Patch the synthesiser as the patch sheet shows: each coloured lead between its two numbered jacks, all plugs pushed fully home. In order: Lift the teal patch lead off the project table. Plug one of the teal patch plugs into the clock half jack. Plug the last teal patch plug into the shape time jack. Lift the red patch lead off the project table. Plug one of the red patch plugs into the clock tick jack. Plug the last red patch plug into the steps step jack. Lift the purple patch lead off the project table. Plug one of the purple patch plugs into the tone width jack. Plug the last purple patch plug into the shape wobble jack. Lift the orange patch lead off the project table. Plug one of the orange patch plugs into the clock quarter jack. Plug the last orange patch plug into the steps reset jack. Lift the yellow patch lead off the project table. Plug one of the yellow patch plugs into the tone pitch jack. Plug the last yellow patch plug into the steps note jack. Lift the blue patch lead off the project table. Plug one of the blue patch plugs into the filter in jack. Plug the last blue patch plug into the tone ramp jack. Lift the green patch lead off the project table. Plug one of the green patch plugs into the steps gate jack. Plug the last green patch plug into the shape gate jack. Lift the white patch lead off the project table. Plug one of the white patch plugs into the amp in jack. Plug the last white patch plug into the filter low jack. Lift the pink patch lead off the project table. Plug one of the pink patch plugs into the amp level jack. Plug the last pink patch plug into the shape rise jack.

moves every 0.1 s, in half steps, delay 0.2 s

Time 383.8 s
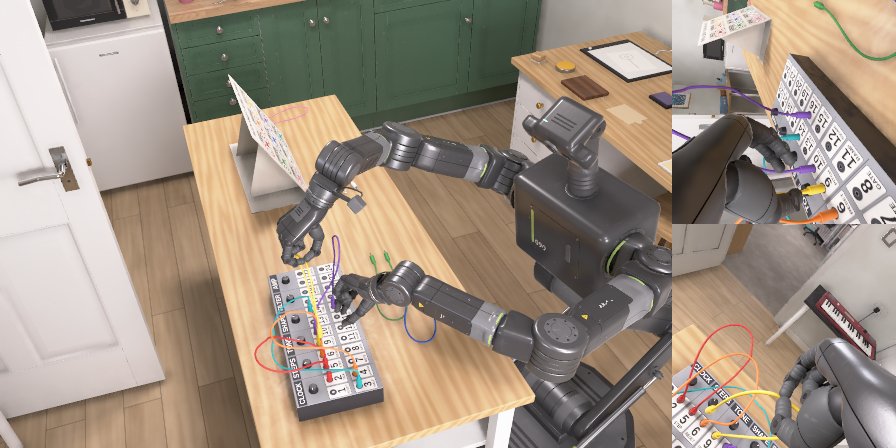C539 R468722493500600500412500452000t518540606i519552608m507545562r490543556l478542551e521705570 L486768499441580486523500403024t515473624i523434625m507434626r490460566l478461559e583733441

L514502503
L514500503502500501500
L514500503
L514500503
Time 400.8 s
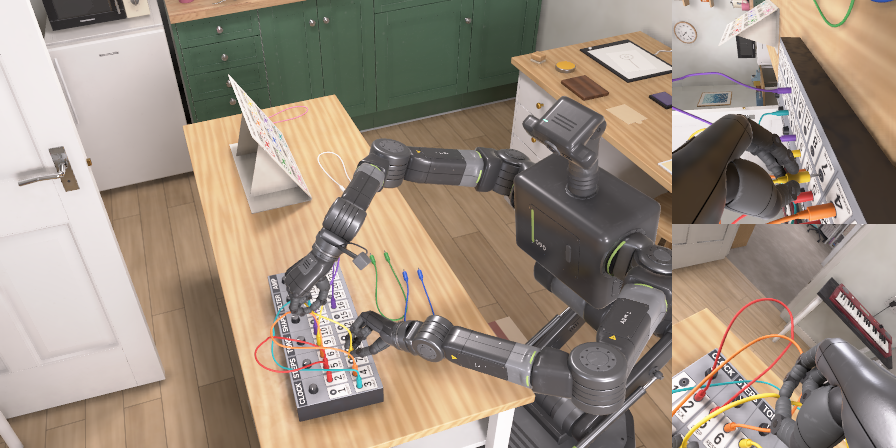C539 R469752486500600500412500452000t518539607i519552608m507545562r490543556l478542551e516719573 L490779483423564490523513404004t516464624i524445625m506445625r490457556l478458551e598738426

R502512501 L504516502
R502510501 L504518502
R500502500 L502502501500500500500
R500498500 L502500501499500497500
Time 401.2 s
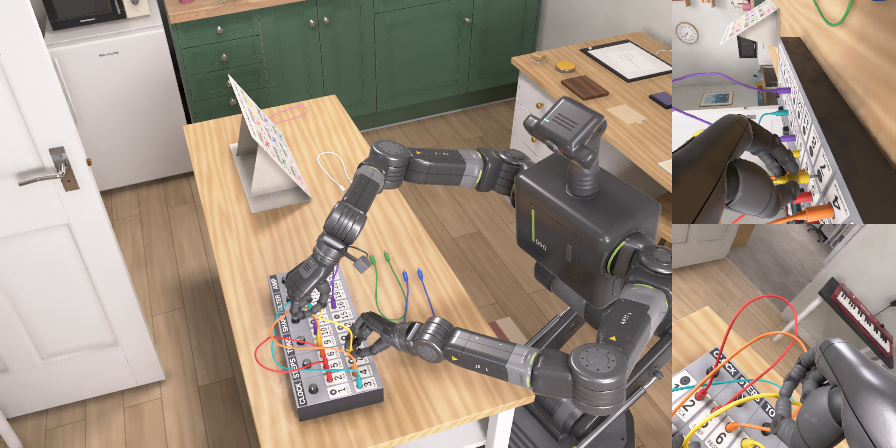C539 R469754486500600500412500452000t518539607i519552608m507545562r490543556l478542551e515720573 L490779483423563490523513404004t515464624i524446625m506445625r490457556l478458551e598738426

L500502500
hold
hold
R504500502
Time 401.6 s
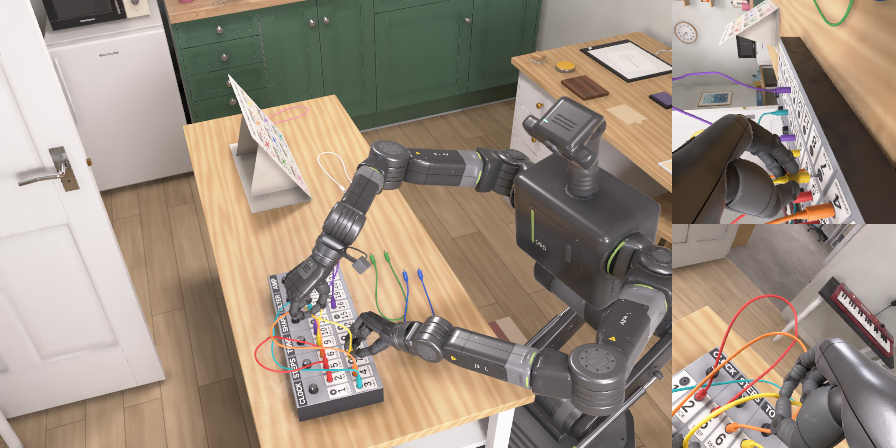C539 R469754486500600500412500452000t518539607i519552608m507545562r490543556l478542551e515720573 L490779483423564490523513404004t515464624i524446625m506445625r490457556l478458551e598738426

L504502502
R502496501 L504498502
R502490501 L502492501
R502490501 L502490501
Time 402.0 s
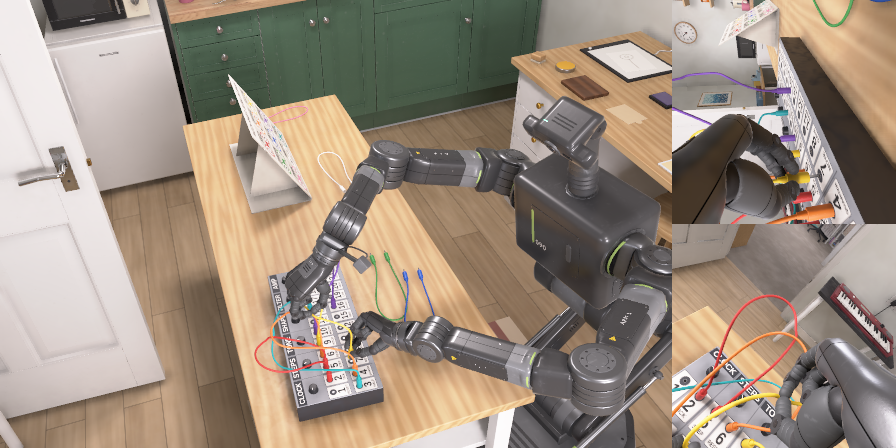C539 R469754486500600500412500452000t518539607i519552608m507545562r490543556l478542551e515719573 L490779483424564490523513404004t515464624i524446625m506445625r490457556l478458551e598738426

R504494502
L504498502
hold
R502502501
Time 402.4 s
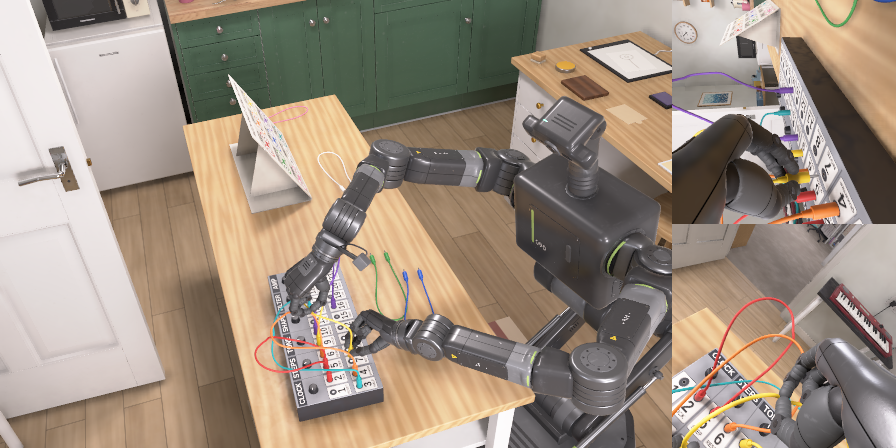C539 R469752486500600500412500452000t518539607i519552608m507545562r490543556l478542551e516719573 L490778483424564490523513404004t515464624i524446625m506445625r490457556l478458551e598737426

hold
hold
R502502501
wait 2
R502502501
L500500500498500490500
R502502501 L499500502497500480500
R502506501 L499504502498500483500
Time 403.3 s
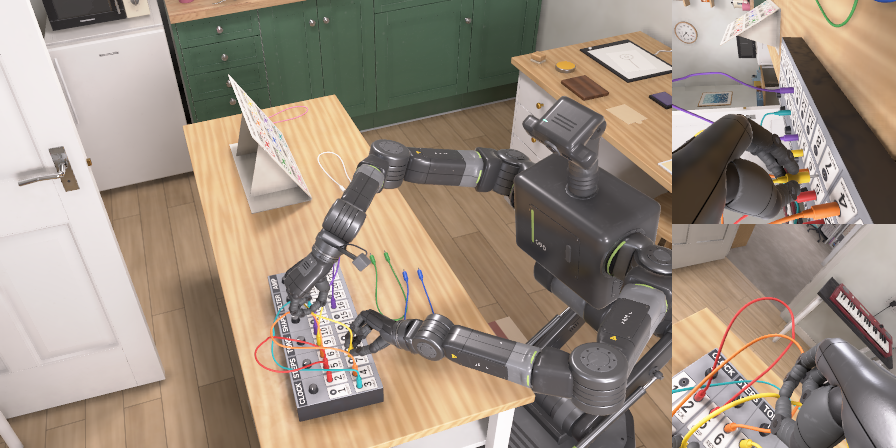C539 R469752486500600500412500452000t518539607i519552608m507545562r490543556l478542551e516719573 L490778483424564490523513404004t515464624i524446625m506445625r490457556l478458551e598737426

R502510501 L501508503
R502512501 L502512501
R502512501 L502512501500500500500
R502514501 L503512499
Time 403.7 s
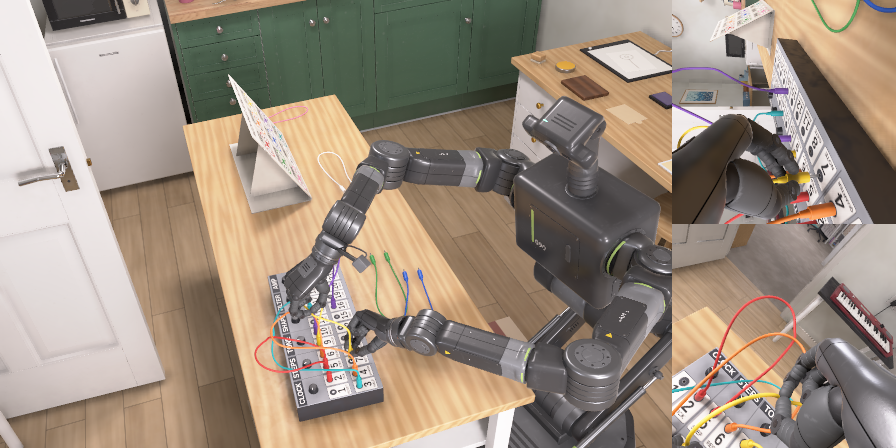C539 R468753486500600500412500452000t518539607i519552608m507545562r490543556l478542551e515719572 L490779483430571489524509404004t515464624i524446625m506445625r490457556l478458551e596737428

R502514501 L504514502
hold
L502512501
R502502501 L503510499t503487496m500508496
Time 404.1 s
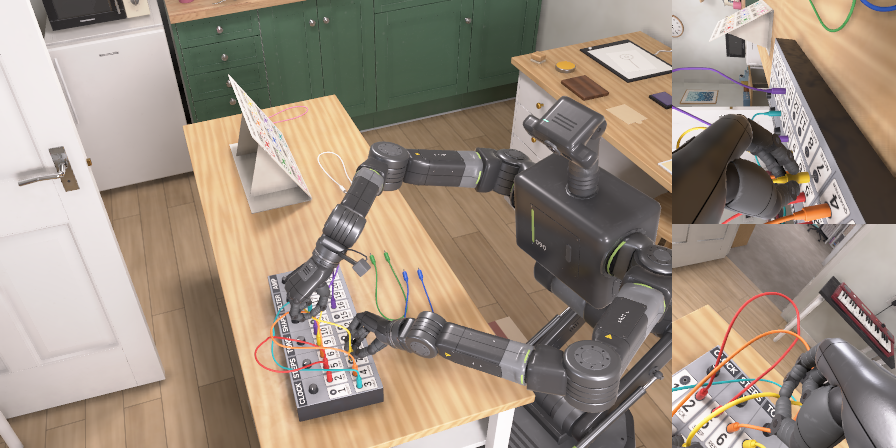C539 R468756486500600500412500452000t518539607i519552608m507545562r490543556l478542551e515721573 L490780483430571489524510404004t515464624i524446625m506445625r490457556l478458551e596738428

hold
hold
L502504501t502488496i499504498m499507496
L502502501t501495498i499502499m499503498
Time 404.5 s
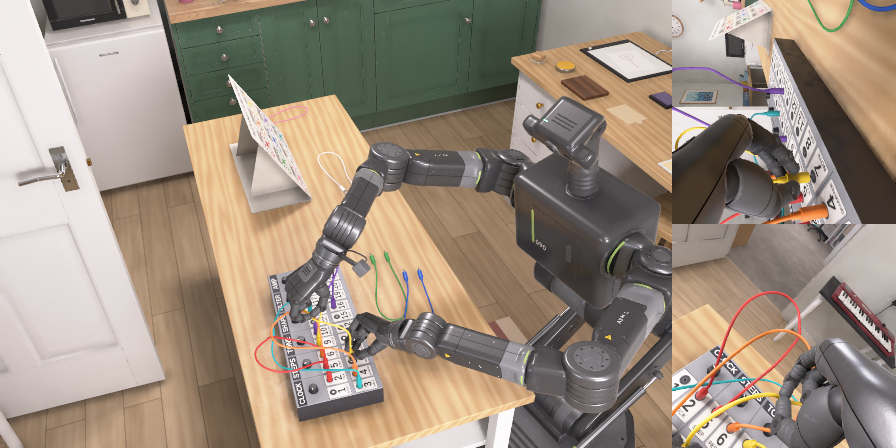C539 R468756486500600500412500452000t518539607i519552608m507545562r490543556l478542551e515721573 L490781483430571489524510404004t516464624i524446625m507446625r490457556l478458551e596738428

L502500501497500496500t499500500i500499500m500499500
L499496502498500492500t500501500
L495490502492502482500t500502500i500498500m501498500
L494484503489504474500t500502500i500498500m500498500
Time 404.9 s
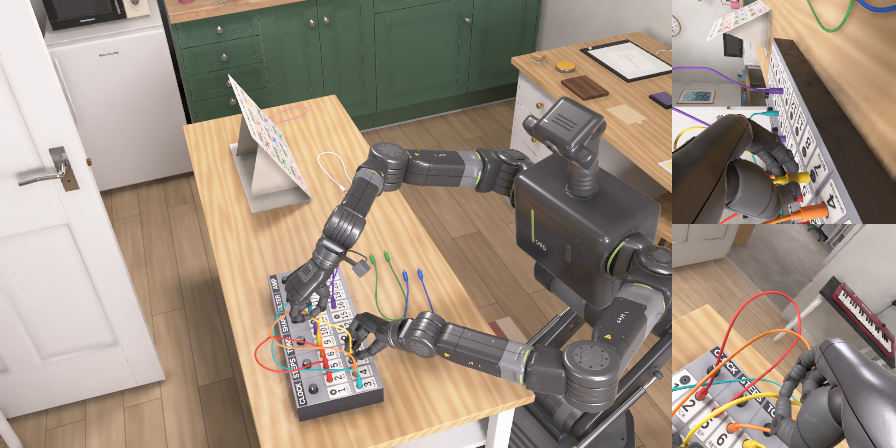C539 R468756486500600500412500452000t518539607i519552608m507545562r490543556l478542551e515721573 L490781483432572489525508403006t516466624i524444625m506445625r490457556l478458551e595738428

L496486503492502480500t500503500i500497500m500496500
L501494503
L503502499498500499500t500501500i500497500m500496500r500502503l500500502
Lt500499500r500501503l500501503e498494504
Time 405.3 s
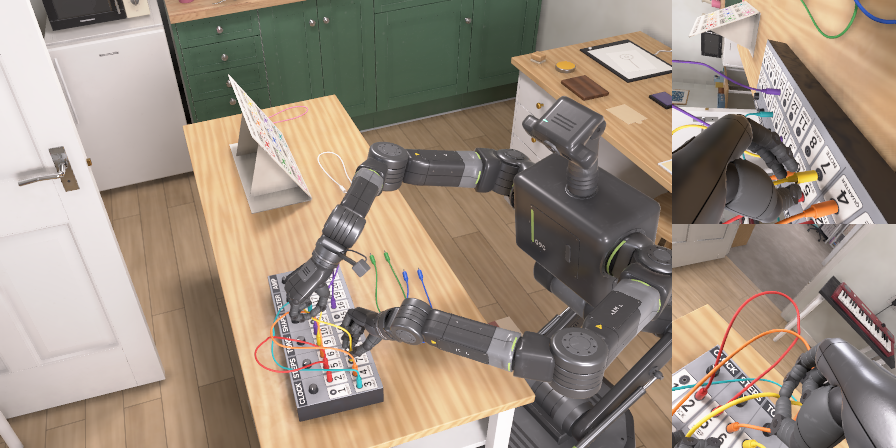C539 R468756486500600500412500452000t518539607i519552608m507545562r490543556l478542551e515721573 L489778483442580486524500403013t516469625i524441625m507441625r490457556l478458551e590734433

Lr500502506l501502506
Lt499499500i500499501r500501503l501502505
Lr500503504l500500503
Lt499498500i500501500m500501500r500501505l500500503
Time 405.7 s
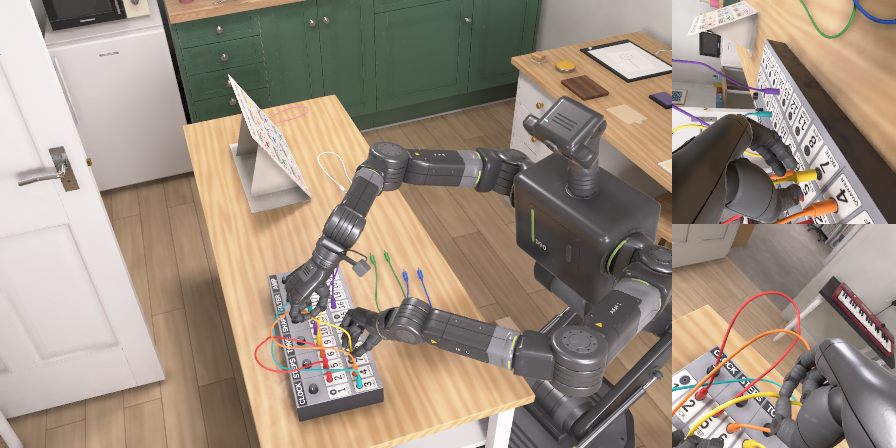C539 R468756486500600500412500452000t518539607i519552608m507545562r490543556l478542551e515721573 L489778483442580486523500403014t516468625i524439625m507439625r490459561l479460556e590733433

L504502502t500494500i500506500m500504501
Ll501501502
Lt500495500i500506500m500505500
L502500501501500503500t500500499i500502500m500506500
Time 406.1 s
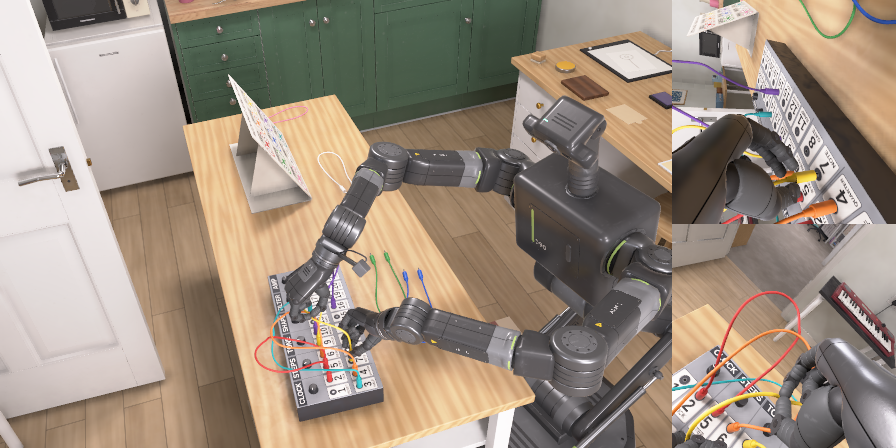C539 R468756486500600500412500452000t518539607i519552608m507545562r490543556l478542551e515721573 L489779483442580486523500403009t515465625i524442626m507441625r490460565l478460559e590733433

Li499501499m500506499
Lt500500499m500506500
Lm500506500
Lt501500500m500505500
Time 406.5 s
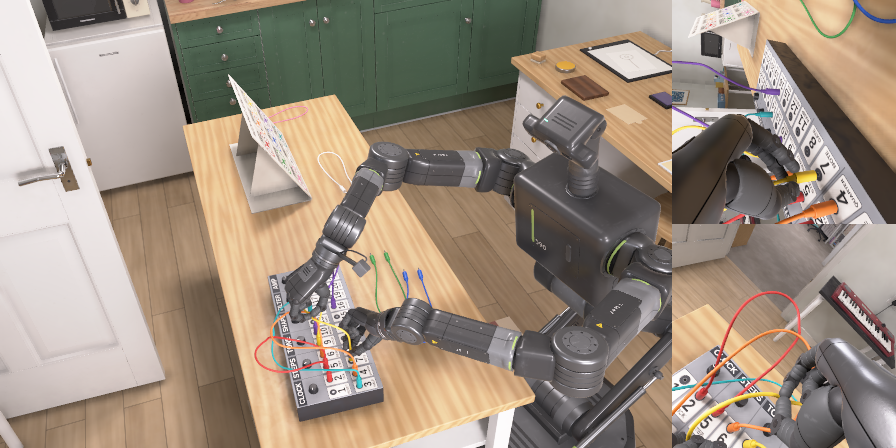C539 R468756486500600500412500452000t518539607i519552608m507545562r490543556l478542551e515721573 L489778483441580486523500403004t515465624i524443626m507448625r490460566l479461559e591734433

Lt501494499i500504499m499502499
L504502500t502485495i499508497m499505496r500500497l500500498
L503504499t502478492i498512496m499507495l501500497
L503508499t502479492m499507495r500500497
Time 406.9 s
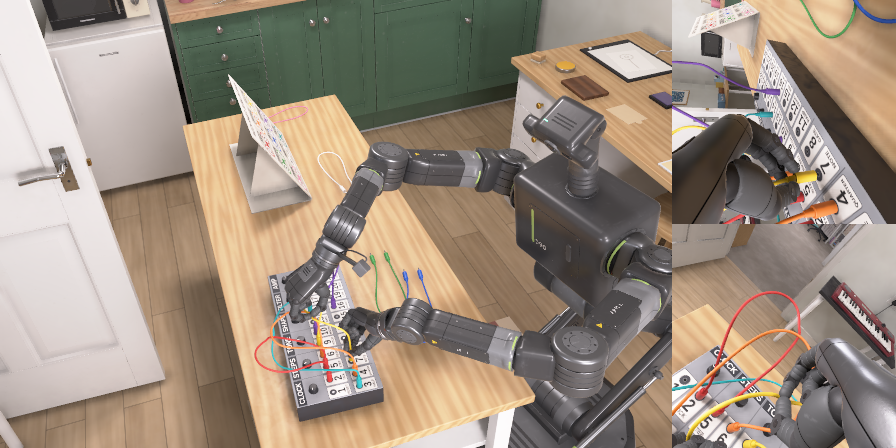C539 R468756486500600500412500452000t518539607i519552608m507545562r490543556l478542551e515721573 L489778483441580486523500403000t515463624i524444625m506453624r490460566l479461559e591734433

L502512496r500500497l501499497
L502518496r500500497
L502522496l500500498
L502528496r500500497l500500498
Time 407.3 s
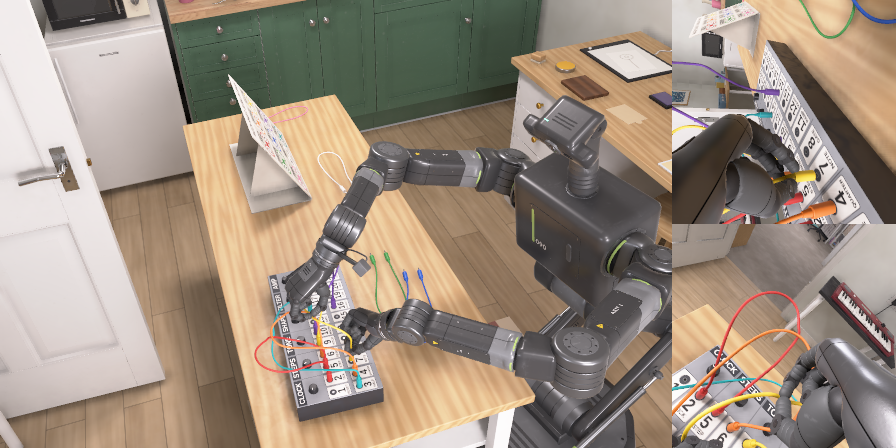C539 R468756486500600500412500452000t518539607i519552608m507545562r490543556l478542551e515721573 L489779483441579486523501403000t514461623i525444626m506454623r490460562l479460556e591734433

L502532496499500497500
L502536496
L502540496r500499498l500499498
L501532498
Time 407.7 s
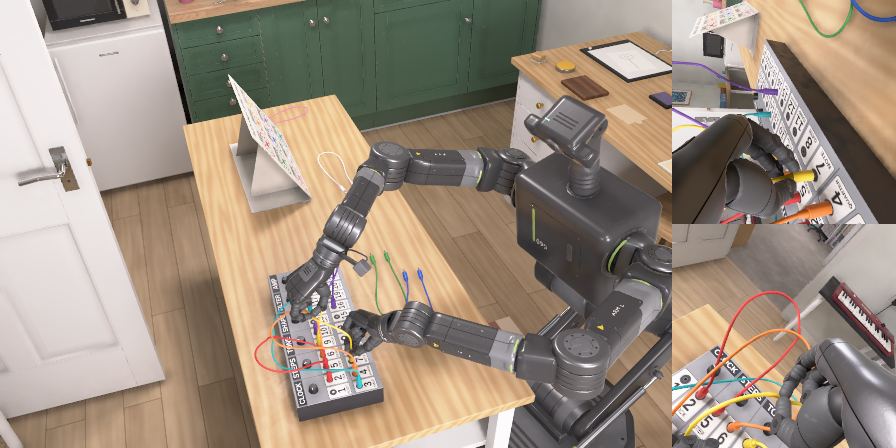C539 R469756486500600500412500452000t518539607i519552608m507545562r490543556l478542551e515721573 L489780483440579486523501403000t513461623i525444626m505454623r490460559l479460553e591735432

hold
Lm500506497r500499499l500499499
hold
hold
Rt502514491i503488491m500499502r500500501l501499501 L503520499t504486495i497508497m499502499r500500501l500500501
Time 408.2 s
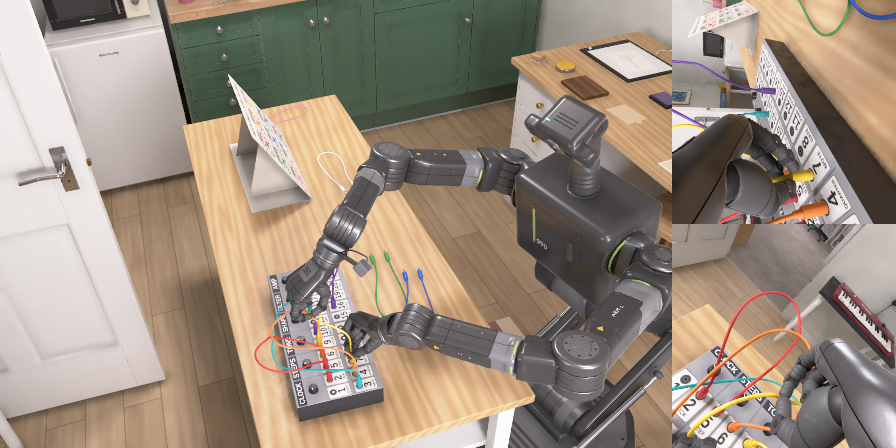C539 R469756486500600500412500452000t518539607i519552608m507545562r490543556l478542551e515721572 L489781483440579487524501403000t513461623i525444626m506454623r490459557l478459552e591736432

Rt499496500i499507500m500498507r500500504l501497503 L505506498t503499499i499499499m500492501r500500504l501502503
Rt498478503i497525503r500499506l501498507 L503502499t502509501i501491500m501484502r500501508l501503505
R504500502t497474503i496526503m500499509r500498508l500499504 L504500500t502513501i500491499m501484501l501502506e499490502
Rt498477502i497524502l500500503 L508494502t502514501i500491499m499483501e503486499
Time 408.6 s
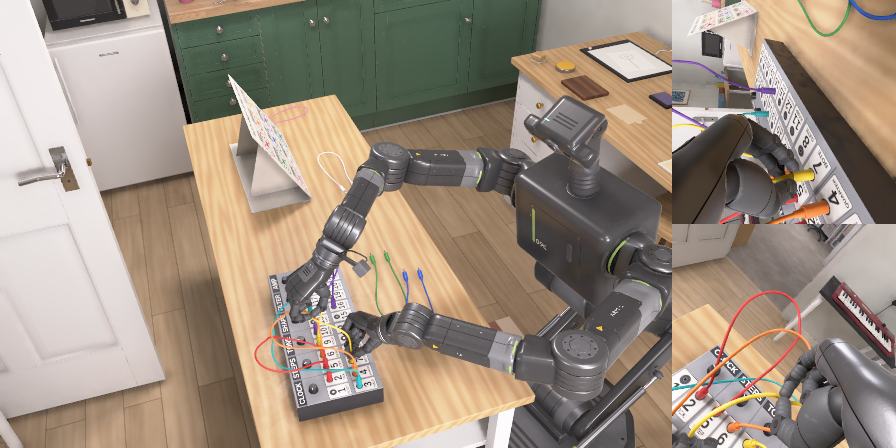C539 R468756486500600500412500452000t518539607i519553608m507544565r490543557l478541552e515721572 L489781482441580486523501403000t513461623i524443626m506453623r490459558l478459552e591736433

Rt499490500i499510500m500500504r500498503l500500502 L512484504t500507501i499496500m499492501r500500502l500500503
R505500503i500503500r500500502 L516482504t500501500m499496501r500500502
Rr500500501 L519480503m500501500
R505498503r500500501l501500501 L533478506i500501500m500501500l500500501
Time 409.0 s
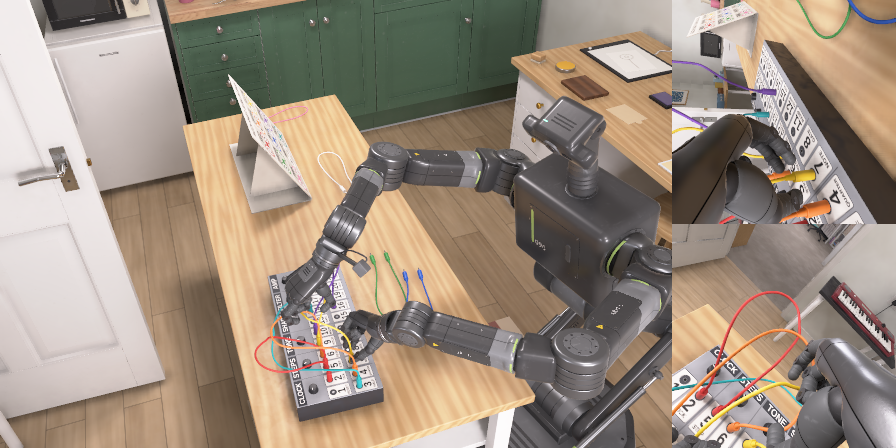C539 R469756486500600500412500452033t515514609i515581610m507543573r490541565l478540557e515721573 L490780483441580486523500403026t515474624i524433625m506433625r490460565l479461558e591734432

R507492504 L549474510
R509486505 L561470512
R510486503l500500501 L565470514e535458480
R508488502 L563472513
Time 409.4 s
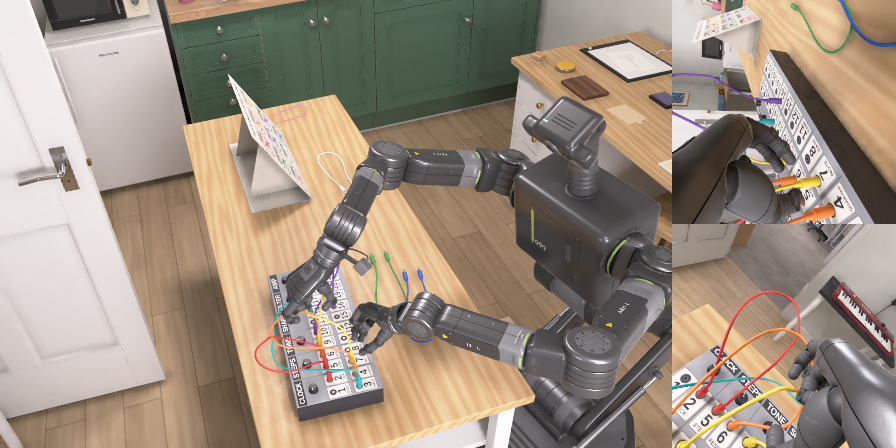C539 R469755487500600500412500452034t515513609i516580610m507543574r490540566l479539559e515720574 L496775484441580486523500403024t515473624i524433625m506433625r491460566l479461560e596729429

R508486502 L561472512
R512476504502500496500 L550480508
R518464505505500491500 L533486506
R523452508507500488500 L518494505
